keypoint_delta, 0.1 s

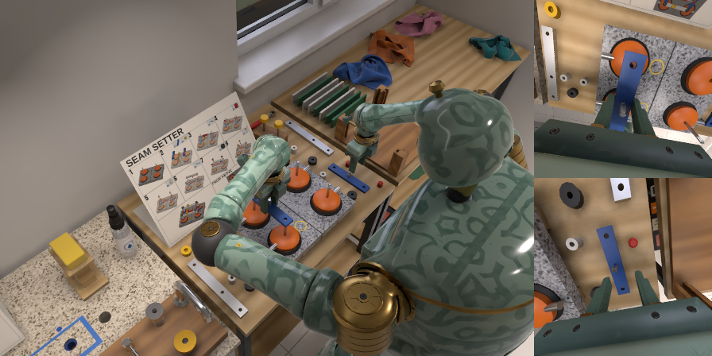R 317 1055 941, 0 100 -1, 71 1 71, 42. L 25 964 707, 0 100 -3, 71 2 71, 29. Base. Camera 1123, 2 77 64, 100 -2 0

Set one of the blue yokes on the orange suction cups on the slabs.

R500500500 L501509499494499495505500505 B500500500
